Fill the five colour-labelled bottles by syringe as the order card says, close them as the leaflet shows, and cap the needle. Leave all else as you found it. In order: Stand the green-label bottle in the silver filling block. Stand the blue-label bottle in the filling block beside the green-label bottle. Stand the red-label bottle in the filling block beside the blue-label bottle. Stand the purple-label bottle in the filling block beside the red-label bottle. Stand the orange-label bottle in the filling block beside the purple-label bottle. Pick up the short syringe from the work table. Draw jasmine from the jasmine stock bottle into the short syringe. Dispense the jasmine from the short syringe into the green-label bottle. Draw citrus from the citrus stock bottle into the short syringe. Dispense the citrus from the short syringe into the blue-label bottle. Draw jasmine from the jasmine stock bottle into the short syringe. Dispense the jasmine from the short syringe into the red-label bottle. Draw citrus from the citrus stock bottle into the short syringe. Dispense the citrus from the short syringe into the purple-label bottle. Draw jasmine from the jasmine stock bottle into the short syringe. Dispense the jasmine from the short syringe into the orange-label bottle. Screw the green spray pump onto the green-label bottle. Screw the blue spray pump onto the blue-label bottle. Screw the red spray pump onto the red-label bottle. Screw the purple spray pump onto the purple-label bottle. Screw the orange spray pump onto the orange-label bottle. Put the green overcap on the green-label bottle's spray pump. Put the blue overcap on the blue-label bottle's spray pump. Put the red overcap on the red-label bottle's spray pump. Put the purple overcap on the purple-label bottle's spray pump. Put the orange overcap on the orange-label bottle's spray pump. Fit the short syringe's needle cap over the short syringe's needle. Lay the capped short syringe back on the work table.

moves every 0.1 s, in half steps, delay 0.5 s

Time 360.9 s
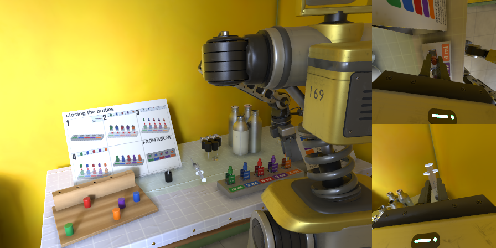C518 R634562539489502599599500511015e689559431 L592616497521598502506501400015e522527474

L499502502500610500500
L499502502501612498500
L499504502503612499500
L499504502503612499500
L501502503500582500500
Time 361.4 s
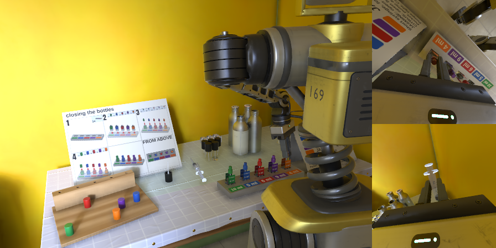C518 R634562539489502599599500511015e689559431 L591618497514598485428500431015e527533472

L501502503500538500500
hold
hold
hold
L502502501501498498510
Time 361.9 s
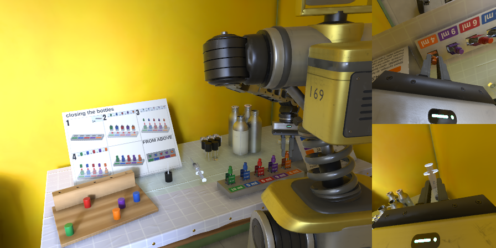C518 R634562539489502599599500511015e689559431 L591618497494598480404500528015e541536469

L502502501501498498507
hold
hold
hold
L500500500504468501500
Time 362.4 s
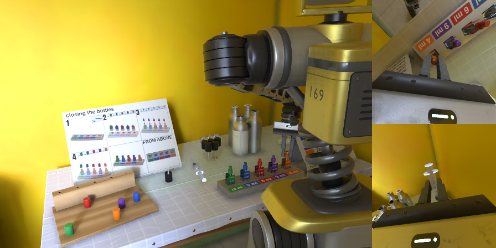C518 R634562539489502599599500511015e689559431 L591618497490598481410500544015e543536468

L501498498508422498500
L501498498511396498500
L501500498512390501500
L501502498511388502500
L502500501509388504500
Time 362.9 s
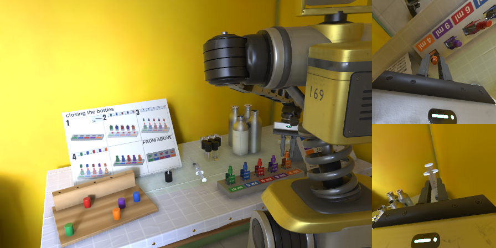C518 R634562539489502599599500511015e689559431 L591618497491598481410500543022e542536469

L499500502508388506500
L498500503506388509500e507476505
L498500503503388509500
L499500502502390511486
L498500499502422508500
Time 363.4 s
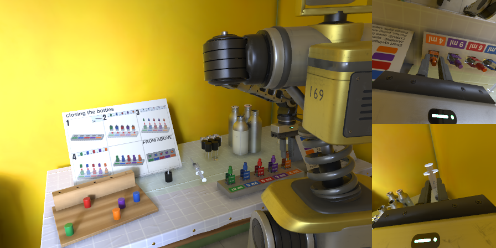C518 R634562539489502599599500511015e689559431 L591618497506599491415500447022e530532472

L497500501501466503500
hold
L500500500500502500500
L500500500499534502500
L500502500499578502500
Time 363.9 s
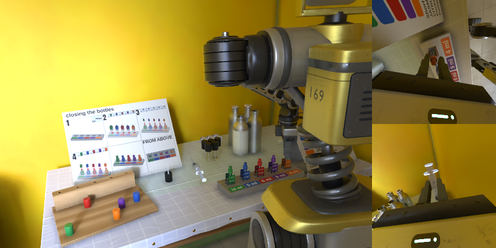C518 R634562539489502599599500511015e689560431 L591618497502600500493500400020e532528473

L500502500500602500500
L500502500502608501500
L500502500502610501500
L500502500500610500500
L499502502501610498500
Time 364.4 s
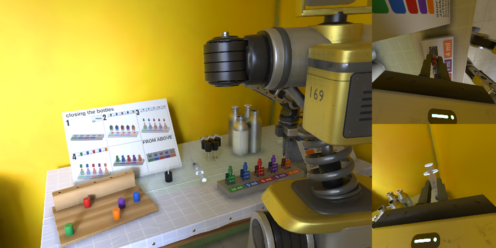C518 R634562539489502599599500511015e689560431 L591618497500600500498500400015e533528473

L499502502501610498500
L500502500502610501500
L500502500502610501500
L500502500500610500500
L500502500500610500500
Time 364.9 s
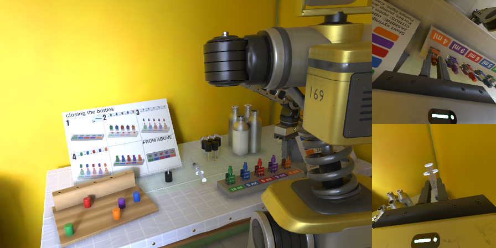C518 R634562539489502599599500511015e689560431 L591618497500600500415500448015e533529472

L502502501500610500500
L502502501500610500500
L500502500498610499500
L501502498498610499500
L501502498500610500500
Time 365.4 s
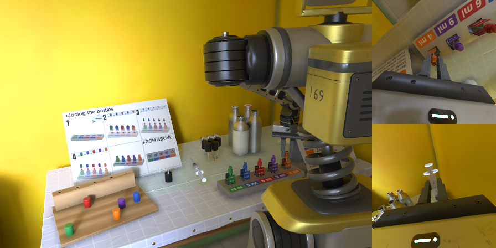C518 R634562539489502599599500511015e689560431 L591619497500600500412500547015e532530472

L501502498500610500500
L501502498498610499500
L501502498498608499500
L499502497498608499500
L499502497499610502500
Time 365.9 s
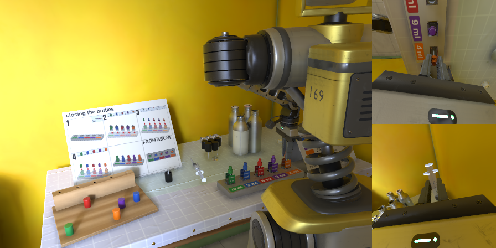C518 R634562539489502599599500511015e689560431 L591619497500600500495500600015e532531472

L501502498499610502500
L500502500499610502500
L500502500499610502500e503496499
L498502499500610500500
L498502499499610502500
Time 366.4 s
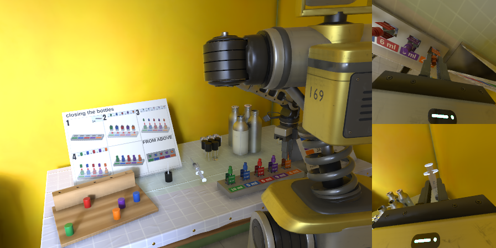C518 R634562539489502599599500511015e689560431 L591619497500600501583499556015e531531472

L500502500499608502500
L500502500499576502500
L498500499500534500500
hold
hold
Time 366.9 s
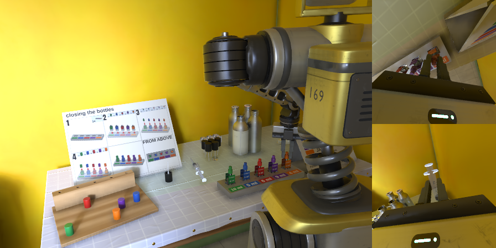C518 R634562539489502599599500511015e689560431 L591619497501600501585500447015e531531472

hold
hold
L499500502499498502510
L499500502499500502507
hold
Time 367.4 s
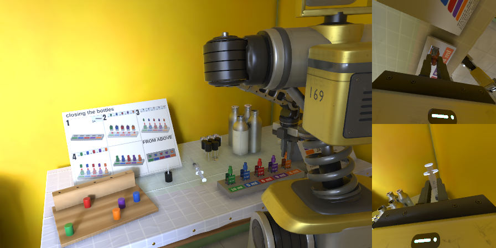C518 R634562539489502599599500511015e689560431 L591619497501600500553500415015e531532472

hold
L501500498502488501500
L500500500500450500500
L500500500501414498500
L500500500500396500500
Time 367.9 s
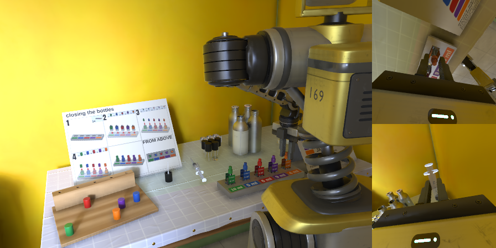C518 R634562539489502599599500511015e689560431 L591619497500600500554500416021e531532472

L500498500500394500500
L500500500500392500500
L500500500500392500500e504494501
L500500500498394499500
L500500500500394500500
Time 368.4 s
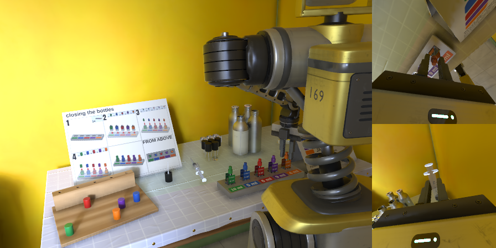C518 R634562539489502599599500511015e689560431 L591619497500600500585500447022e531532472

L500500500500392500500
L500500500500394500500
L500500500501394498500
L500500500501392498500
L499500502500392500500
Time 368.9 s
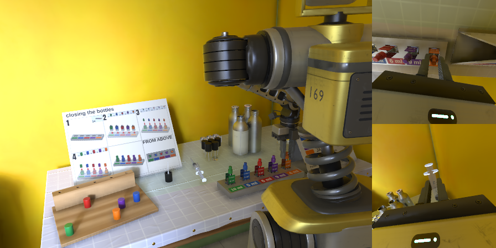C518 R634562539489502599599500511015e689560431 L591619497500600500594500534022e532531472

L500500500500394500500
L501500498500394500500
L500500500500394500500e504494501
L500500500500394500500
L502500501500402500487
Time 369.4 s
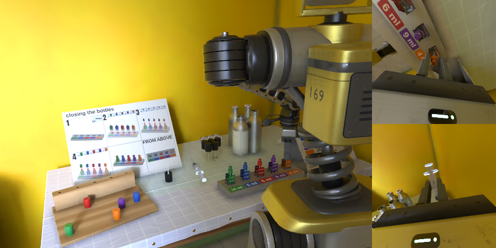C518 R634562539489502599599500511015e689560431 L591619497500600500511500599022e532531472

L500500500500442500500
L500500500500480500500
hold
L500500500500512500500
L500500500500550500494
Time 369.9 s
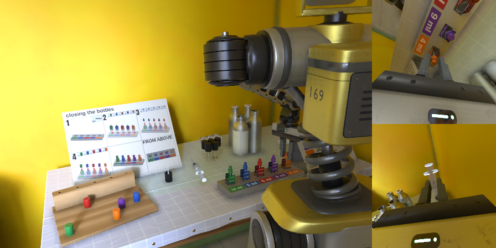C518 R634562539489502599599500511015e689560431 L591619497500600500429500570022e532530472

L500502500500588500500
L498502499500604500500
L498502499500606500500
L498502499500606500500
L500502500499608502500
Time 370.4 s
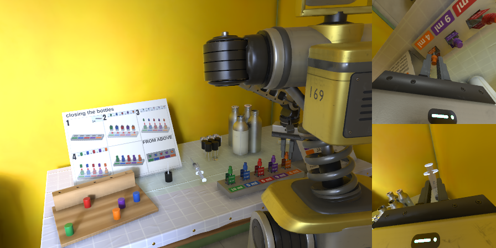C518 R634562539489502599599500511015e689560431 L591619497500600500415500552015e532530472

L500502500499608502500
L500502500500606500500
L498502499500606500500
L498502499500608500500
L500502500502608501500
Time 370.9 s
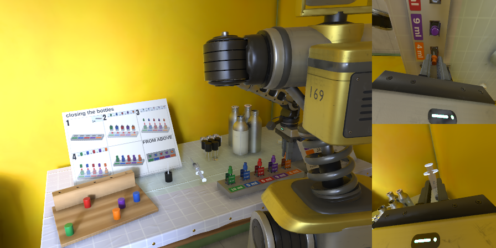C518 R634562539489502599599500511015e689560431 L591619497501600501490499599015e532531472

L500502500502608501500
L500502500500608500500
L500502500500608500500
L500502500499610502500
L500502500499610502500
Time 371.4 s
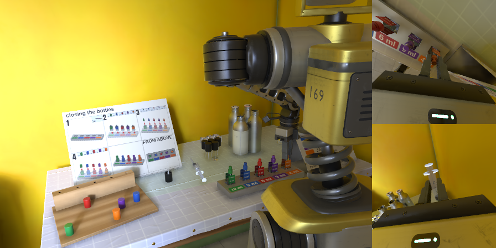C518 R634562539489502599599500511015e689560431 L591619497500600500578500562015e531532472

L500502500500608500500
L500500500502598501500
L500500500502560501500
L502500501500522500500
hold
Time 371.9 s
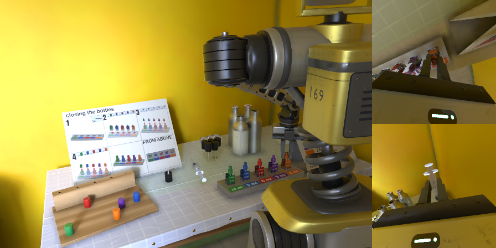C518 R634562539489502599599500511015e689560431 L591619497500600500594500467015e531532472

hold
hold
hold
hold
hold
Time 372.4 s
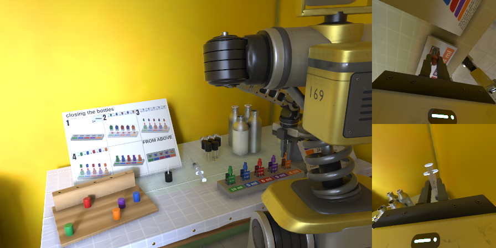C518 R634562539489502599599500511015e689560431 L591619497500600500554500416015e531532472

L502500501
hold
hold
hold
hold
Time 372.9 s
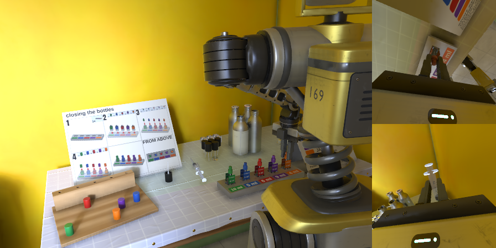C518 R634562539489502599599500511015e689560431 L591619497500600500554500416015e531532472

hold
hold
hold
hold
hold
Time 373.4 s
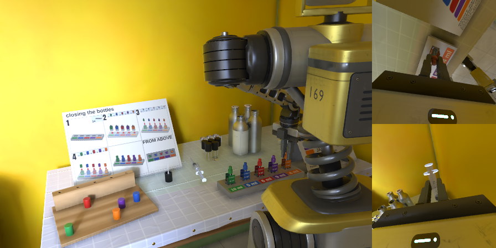C518 R634562539489502599599500511015e689560431 L591619497500600500554500416015e532532472

hold
hold
hold
hold
hold
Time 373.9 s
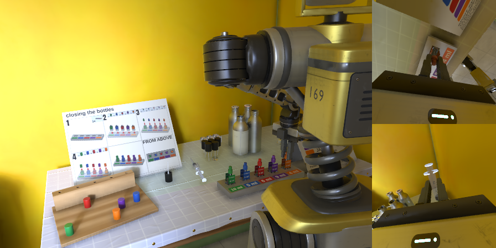C518 R634562539489502599599500511015e689560431 L591619497500600500554500416015e532532472

hold
hold
hold
hold
hold
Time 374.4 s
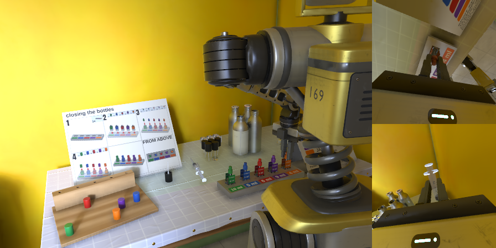C518 R634562539489502599599500511015e689560431 L591619497500600500554500416015e532532472

hold
hold
hold
hold
hold
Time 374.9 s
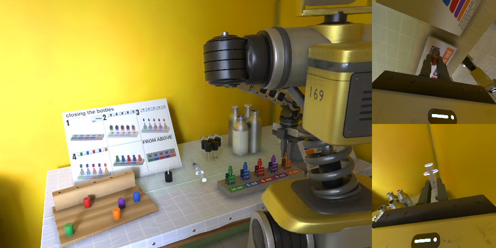C518 R634562539489502599599500511015e689560431 L591619497500600500554500416015e532532472

hold
hold
hold
hold
hold
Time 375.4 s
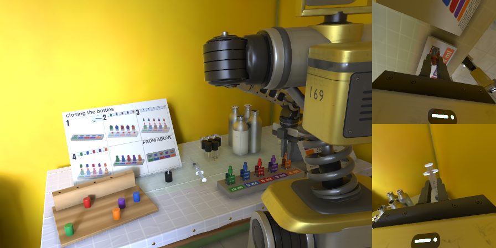C518 R634562539489502599599500511015e689560431 L591619497500600500554500416015e532532472

hold
hold
hold
hold
hold
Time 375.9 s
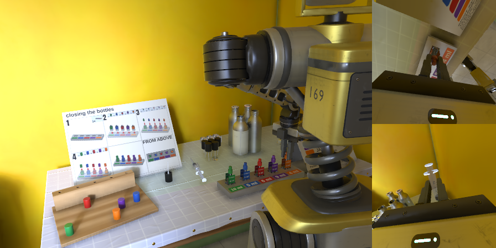C518 R634562539489502599599500511015e689560431 L591619497500600500554500416015e532532472

hold
hold
hold
hold
hold
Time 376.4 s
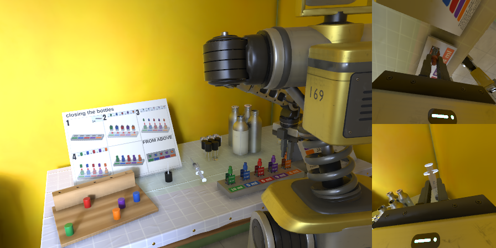C518 R634562539489502599599500511015e689560431 L591619497500600500554500416015e532532472

hold
hold
hold
hold
hold
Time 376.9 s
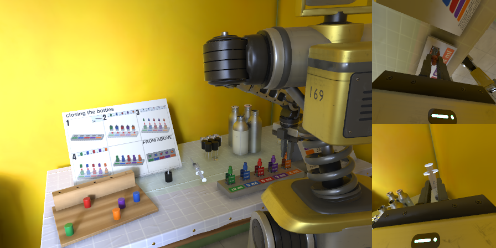C518 R634562539489502599599500511015e689560431 L591619497500600500554500416015e532532472

hold
hold
hold
L502500501500502500510
L502500501500502500509
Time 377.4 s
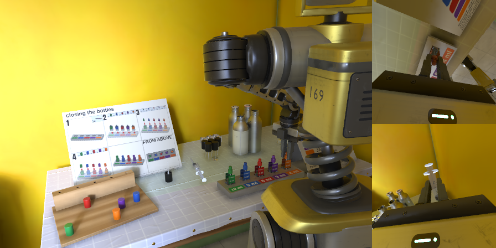C518 R634562539489502599599500511015e689560431 L591619497500600500554500416015e532532472

hold
hold
hold
hold
L498494499
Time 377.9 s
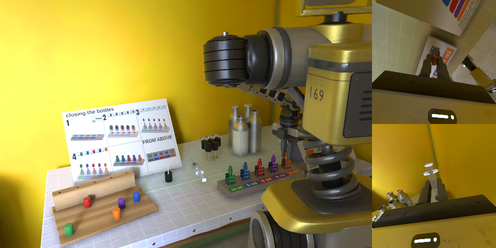C518 R634562539489502599599500511015e689560431 L591619497500600500554500416015e532532472

L497468498500498500500
L486446493500494500500e475454512
L456444480498484499500
L428452468499472497503
L415456461498466496500
